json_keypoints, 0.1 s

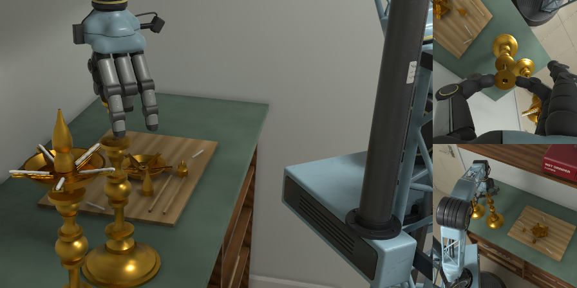R 291 530 357, 0 1 -100, -99 -11 0, 36, tips 0 -31 158, 30 95 176, 0 29 160, -30 96 176. Base. Camera -689 796 756, 81 -39 -43, -42 -91 3
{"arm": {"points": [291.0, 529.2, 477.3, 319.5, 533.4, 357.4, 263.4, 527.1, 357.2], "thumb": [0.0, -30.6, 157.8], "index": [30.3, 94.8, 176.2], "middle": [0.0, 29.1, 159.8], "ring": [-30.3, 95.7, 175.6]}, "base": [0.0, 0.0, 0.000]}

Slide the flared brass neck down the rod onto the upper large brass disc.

{"arm": {"points": [291.2, 529.5, 469.1, 312.2, 532.8, 349.1, 270.8, 528.3, 349.0], "thumb": [0.0, -15.3, 150.8], "index": [30.3, 95.2, 176.2], "middle": [0.0, 6.5, 148.8], "ring": [-30.3, 95.3, 175.8]}, "base": [0.1, 0.0, 0.000]}
